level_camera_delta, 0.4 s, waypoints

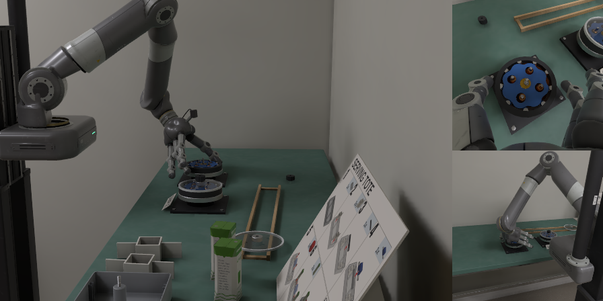R -82 462 1873, 57 71 -42, -57 -2 -82, 140, tips 0 -83 176, 30 114 165, 0 80 178, -30 117 164. Base. Camera 519, 0 22 98, 100 0 0

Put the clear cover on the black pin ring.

R500496499500500500499t500501500i500511492m500501500r500508493 B500500500
